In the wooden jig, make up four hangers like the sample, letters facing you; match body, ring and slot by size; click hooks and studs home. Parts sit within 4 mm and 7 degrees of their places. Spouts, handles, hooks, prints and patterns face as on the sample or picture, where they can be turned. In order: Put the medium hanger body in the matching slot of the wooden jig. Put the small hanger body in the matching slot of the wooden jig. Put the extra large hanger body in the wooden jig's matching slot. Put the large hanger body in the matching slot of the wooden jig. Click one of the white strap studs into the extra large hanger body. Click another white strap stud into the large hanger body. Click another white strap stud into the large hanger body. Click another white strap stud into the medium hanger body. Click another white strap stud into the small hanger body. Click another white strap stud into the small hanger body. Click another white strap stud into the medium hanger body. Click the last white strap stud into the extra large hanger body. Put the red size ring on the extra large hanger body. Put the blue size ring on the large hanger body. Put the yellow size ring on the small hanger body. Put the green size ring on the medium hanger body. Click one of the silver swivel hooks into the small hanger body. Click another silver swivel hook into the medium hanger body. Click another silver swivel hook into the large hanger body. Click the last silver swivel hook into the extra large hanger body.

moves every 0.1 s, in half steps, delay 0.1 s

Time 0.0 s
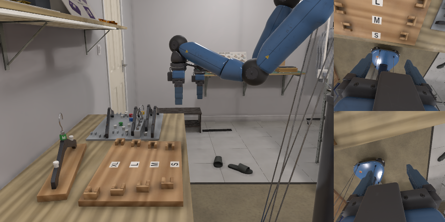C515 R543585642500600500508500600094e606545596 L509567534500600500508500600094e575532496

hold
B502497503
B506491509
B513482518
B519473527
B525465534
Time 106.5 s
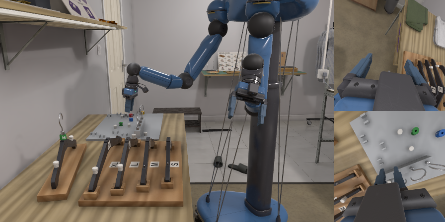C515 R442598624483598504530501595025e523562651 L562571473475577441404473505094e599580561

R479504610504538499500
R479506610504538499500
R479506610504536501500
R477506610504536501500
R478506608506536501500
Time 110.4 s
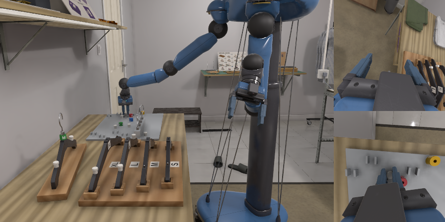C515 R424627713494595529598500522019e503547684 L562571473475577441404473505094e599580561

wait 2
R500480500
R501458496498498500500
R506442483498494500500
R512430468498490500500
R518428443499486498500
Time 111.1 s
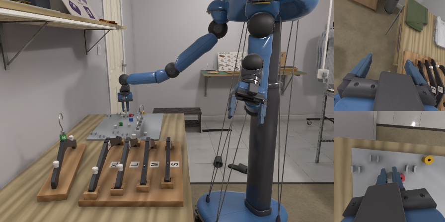C515 R425617710492596528597500525019e509553682 L562571473475577441404473505094e599580561

R523434423497480495500
R528444410497476495500
R530454404497474497500
R531462400497472497500
R531468398495472495500
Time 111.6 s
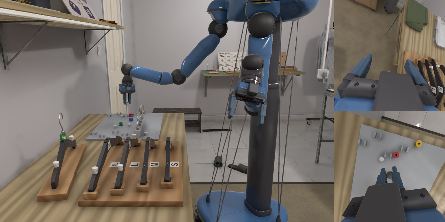C515 R432601688489596524589499545019e517561673 L562571473475577441404473505094e599580561

R531472397495472495500
R532476395497472497500
R532480395496470499500
R530482394496470499500
R532482395498470500500
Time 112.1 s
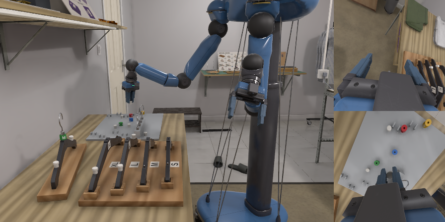C515 R439595662486597518576499565019e522564664 L562571473475577441404473505094e599580561

R532484395498472501500
R532486395496472501500
R532488395498470501500
R532490395498470501500
R531490397498470500500
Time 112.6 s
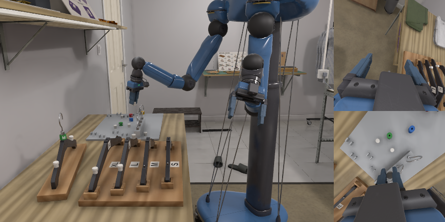C515 R448590633481597511554501584019e527566654 L562571473475577441404473505094e599580561

R531490397498470500500
R532492395500470500500
R532494395500470500500
R532494395500472502500
R532494395500472502500
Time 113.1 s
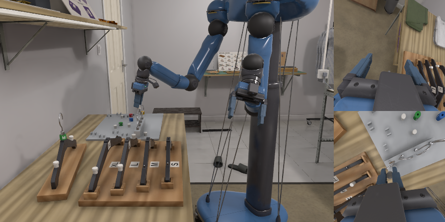C515 R457588604478597505528501596019e530564643 L562571473475577441404473505094e599580561

R534498395500470502500
R532500395499470504500
R531502397499470504500
R531506397499470506500
R533514397499472506500
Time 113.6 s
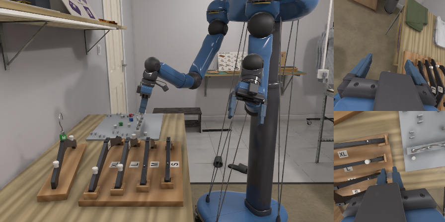C515 R466588574475597499500501600019e532558630 L562571473475577441404473505094e599580561

R532522401499474504500
R526530410501474504500
R519544432501480504500
R512552458499488504500
R507546481498494501500
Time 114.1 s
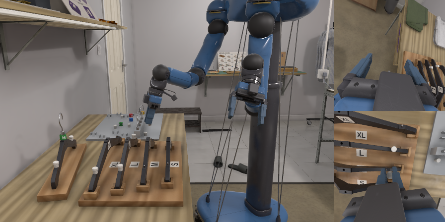C515 R474596549472596494476500597019e535552618 L562571472475577441404473505094e599580561

R500534498
R499518504
R500506502
hold
hold
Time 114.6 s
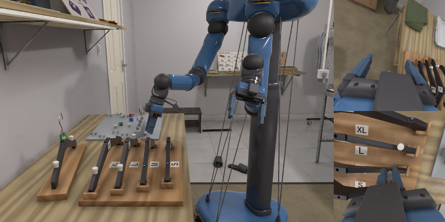C515 R475604547471595492474501597019e536552618 L562571473475577441404473505094e599580561

R502510500
R502522500
R502524500
R500518500
R500514500
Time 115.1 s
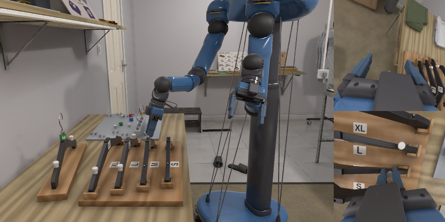C515 R475607547471595492474500597019e536552618 L562571473475577441404473505094e599580561

R500510500
R500506500
hold
hold
hold
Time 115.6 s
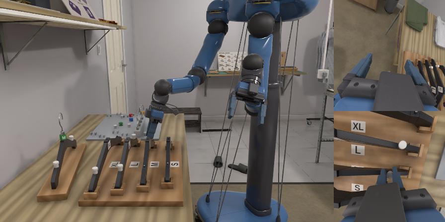C515 R475610546471595492474500597019e536552618 L562571473475577441404473505094e599580561

R500506500
R502514500
R502516500
R502522500
hold
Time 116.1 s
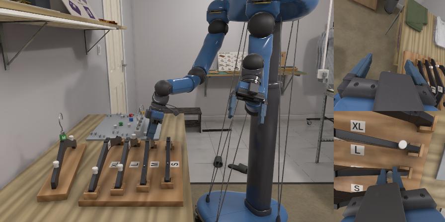C515 R475611547471595492474501597019e536551618 L562571473475576441404473505094e599580561

hold
hold
R500510500
R501502502500500498510
R501500502500500498507
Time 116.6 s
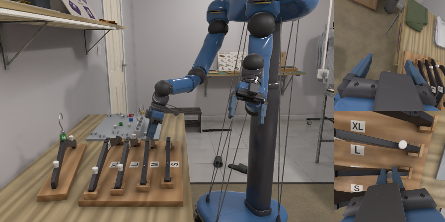C515 R475611546471595492474500597019e536551618 L562571473475577441404473505094e599580561

hold
hold
hold
R500498500
hold
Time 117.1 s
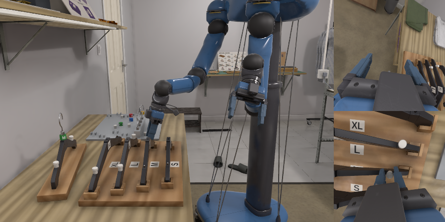C515 R475611547471595492474500597026e536552618 L562571473475577441404473505094e599580561

hold
R498482501
R496464507
R491450527500500498500
R484446548501500496500
R475450568501502494500
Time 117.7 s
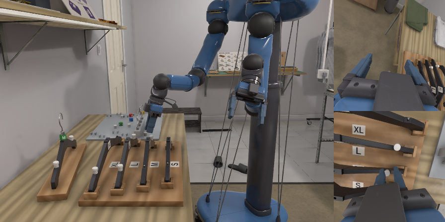C515 R473601552473596492474500597026e536554621 L562571473475577441404473505094e599580561

R469460585502502492500
R465470592502500492500
R464478596502500492500
R464486598504502491500
R464490598504502491500
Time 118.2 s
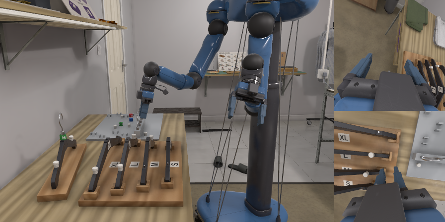C515 R465593575479597493475501597026e532559631 L562571473475577441404473505094e599580561

R466494599502502492500
R464496598502502492510
R463500600504500491500
R463502600504500491500
R464504598502502492500
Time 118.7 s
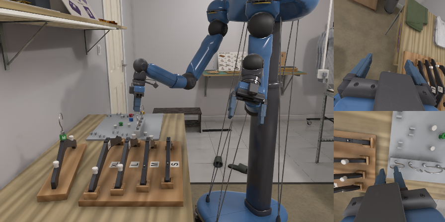C515 R455592602487599496476501597026e527562643 L562571473475577441404473505094e599580561

R466506597502502492500
R466512597504502493500
R464518596504502493500
R464526596502500492500
R468534591502500492500
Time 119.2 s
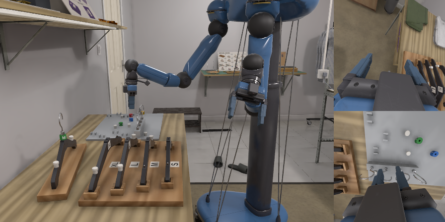C515 R445596629495600498477501597036e521561654 L562571473475577441404473505094e599580561

R472548582503502495500
R475558568503502495500
R483564545
R490562524
R498552510
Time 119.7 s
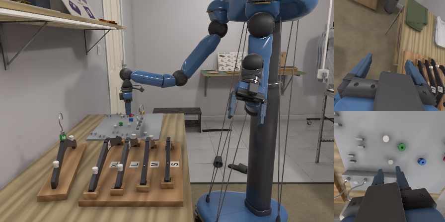C515 R438611647500600500478500598036e516560662 L562571473475577441404473505094e599580561

R501534502500500500500
R502516500
R500504500
hold
hold
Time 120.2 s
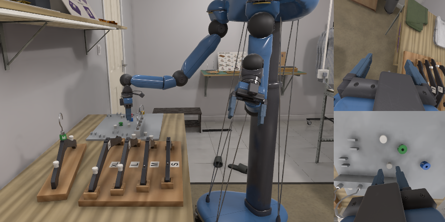C515 R438618648500600500478500598036e516560663 L562571473475577441404473505094e599580561

R500514498
R500530498
R502534500
R500530502
R500526502
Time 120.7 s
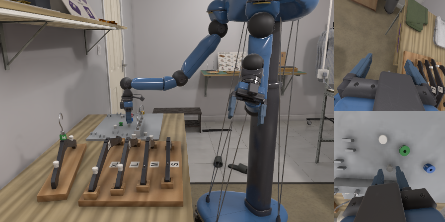C515 R438624648500600500478500598036e516560663 L562571473475577441404473505094e599580561

R500520500
R502512500
hold
R500500500
R500500500500500500464
hold
R500498500
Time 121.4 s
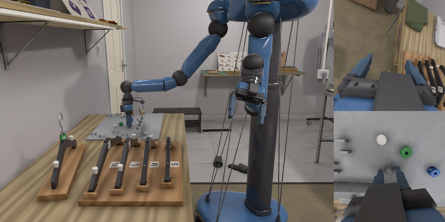C515 R438627648500600500478500598036e516560663 L562571473475577441404473505094e599580561

hold
hold
hold
hold
hold
R500482500
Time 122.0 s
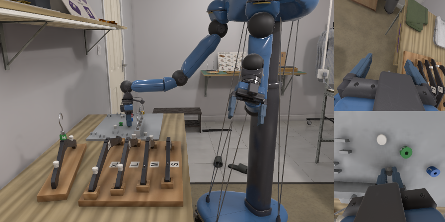C515 R438627648500600500478500598018e516560663 L562571473475577441404473505094e599580561

R501462496
R501446488
R502434476
R503426453
R506430434
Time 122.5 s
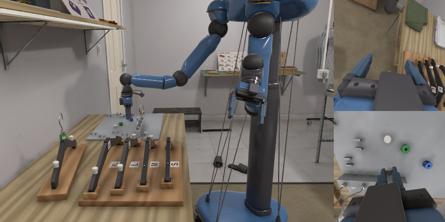C515 R438614644500600500478500598018e516560662 L562571473475577441404473505094e599580561

R509440420500498500500
R514450411
R517460405
R521468404
R525472405
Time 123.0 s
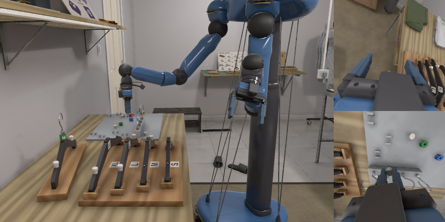C515 R442599618500600500477500597018e515555648 L562571473475577441404473505094e599580561

R530476404500498500500
R534480403
R539484407
R543486410
R547490409
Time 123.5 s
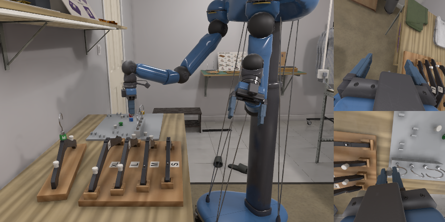C515 R451594594500600500476500597018e517551638 L562571473475577441404473505094e599580561

R550492411498498500500
R554492414
R560494416
R563494419500498500500
R567496422
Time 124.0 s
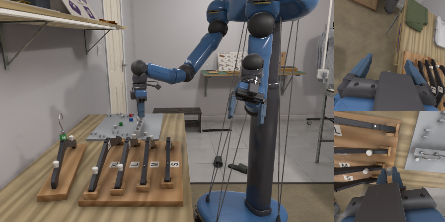C515 R466592570500600500475500597018e522548626 L562571473475577441404473505094e599580561

R570500424
R571504427
R574508432
R575512438
R569520445500498500500
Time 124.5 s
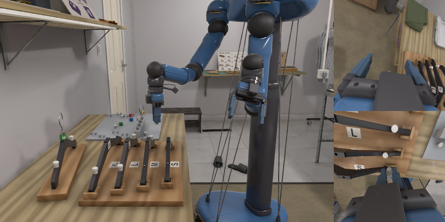C515 R486593549500600500475500597018e531545615 L562571473475577441404473505094e599580561

R554532458
R538540472
R517536488
R505528497
R500516500
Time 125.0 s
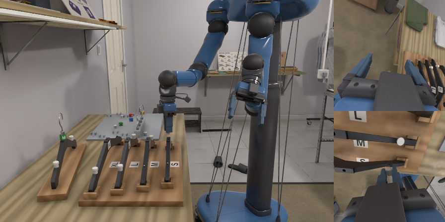C515 R497602541500600500474499597018e537544610 L562571473475577441404473505094e599580561

hold
hold
hold
R504510501
R508522500
R506524499
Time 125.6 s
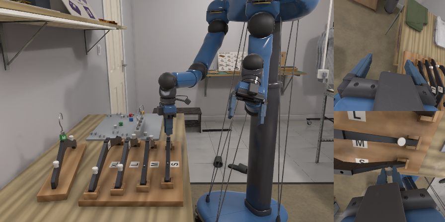C515 R497604541500600500474500597018e537545610 L562571473475577441404473505094e599580561

R502518500
R500514500
R500512500
hold
hold
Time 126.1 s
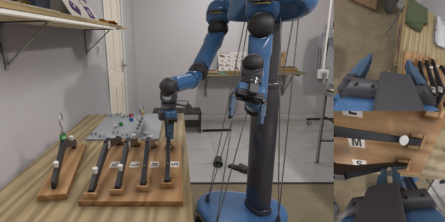C515 R498610541500600500474500597018e537545610 L562571473475577441404473505094e599580561

R502500500
hold
hold
R500506500
R500514500
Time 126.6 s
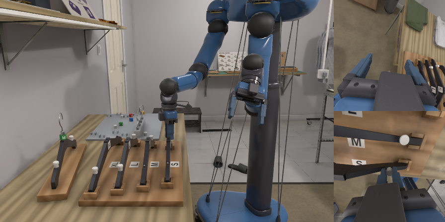C515 R498610541500600500474500597018e537545610 L562571473475577441404473505094e599580561

R500516500
R500522500
R500524500
hold
hold
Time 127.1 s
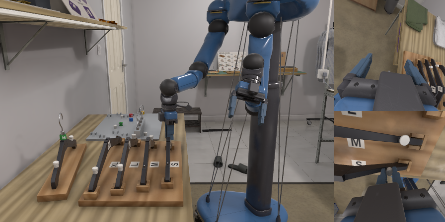C515 R498611541499600500474500597018e537543609 L562570473475576440404473505094e599580561

R500510500
R500502500499500498510
R500500500500500498507
hold
R502500500
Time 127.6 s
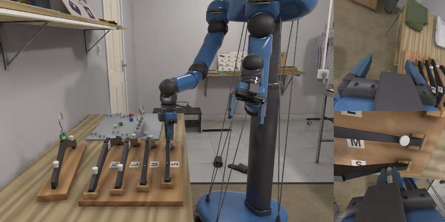C515 R498611541500600501474499597020e537544610 L562571472475577441404473505094e599580561

hold
hold
hold
hold
hold
R499480504
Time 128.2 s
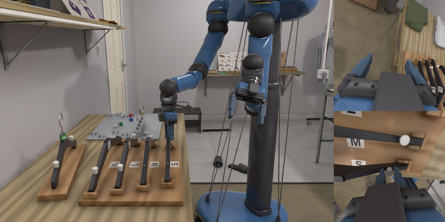C515 R498611541500600500474500597025e537544610 L562571473475577441404473505094e599580561

R496462509
R486450525498498501500
R476446548498496501500
R464452570497494503500
R457460584495492505500
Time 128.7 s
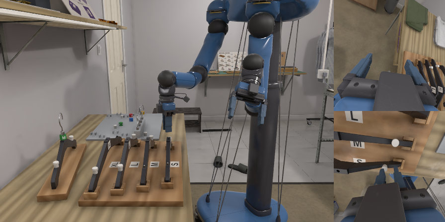C515 R495601547499600499472501596025e537550615 L562571472475577441404473505094e599580561

R452470593494492507500
R450478597494492507500
R450486597494490507500
R450490597496492509500
R452492597498492508500
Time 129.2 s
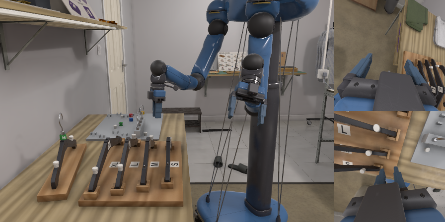C515 R482593571493599492464505593025e536562632 L562571473475577441404473505094e599580561

R452494595498492508500
R450496597498492508500
R450498597499492506500
R452500597499492504500
R452502595501492504505
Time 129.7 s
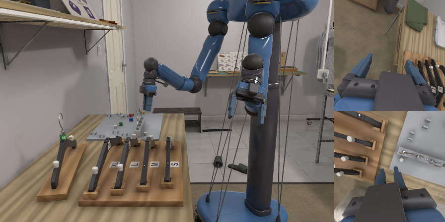C515 R468591598487598488457505590025e535568646 L562571473475577441404473505094e599580561

R452502595501492504500
R452504597501492502500
R453506598501492502500
R454506596500492502500
R453506598500492500500
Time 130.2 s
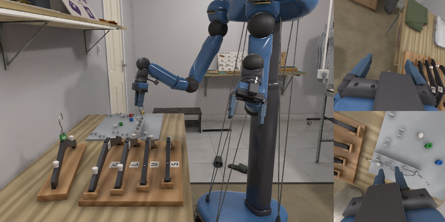C515 R455592625485598487450503586030e531569658 L562571473475577441404473505094e599580561

R452506597500492500500
R452508595499492504500
R452510595499492504500
R452510595499492504500
R452512595499492506500
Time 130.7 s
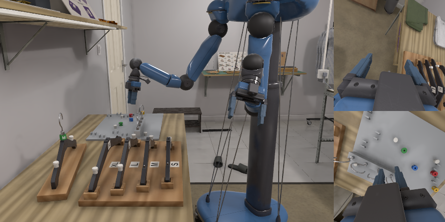C515 R442595652485598485443504582030e525566668 L562571473475577441404473505094e599580561

R454516594499492506500
R452518593499492506500
R452522593499492506500
R455526592499492506500
R456536588501494506500
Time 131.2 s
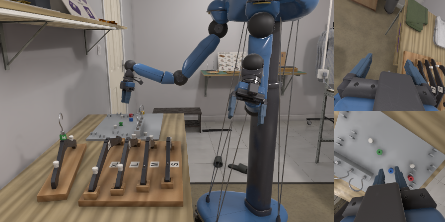C515 R427600681482596481435503576030e515559682 L562571473475577441404473505094e599580561

R460544581501494506500
R471552561499494506500
R481554536
R490548516
R497534503
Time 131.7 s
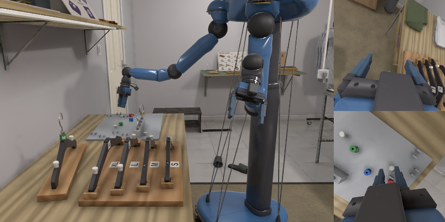C515 R419614697479595479432501573030e508551690 L562571473475577441404473505094e599580561

R500518498
R500504498
hold
hold
R502516500
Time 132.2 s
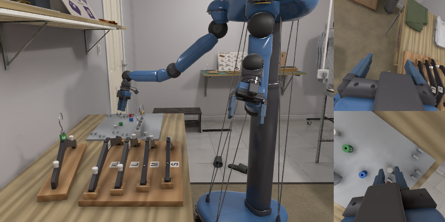C515 R419617698478595480432500573030e508551690 L562571473475577441404473505094e599580561

R504530501
R503532503
R501528502
R500526500
R500520500
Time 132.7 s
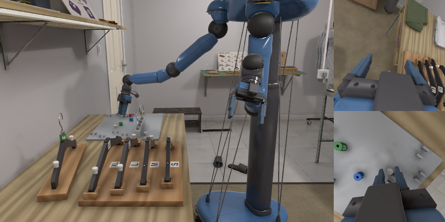C515 R419625698479595480432500573030e507550690 L562571473475577441404473505094e599580561

R500512500
hold
hold
R500498500500500500469
hold
hold
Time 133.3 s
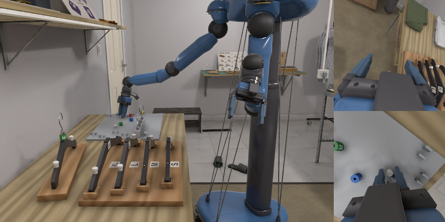C515 R419627698479596480432500573030e506549691 L562571473475577441404473505094e599580561

hold
hold
hold
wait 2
R502482500
R503464497
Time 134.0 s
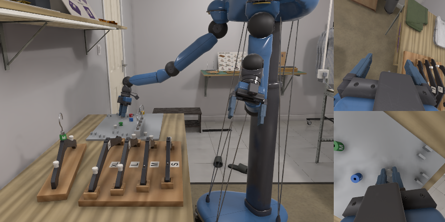C515 R419626698479596480432501573019e506549691 L562571473475577441404473505094e599580561

R507448487500498500500
R512434476
R523430456500496500500
R534434436500492498500
R541442424500492498500
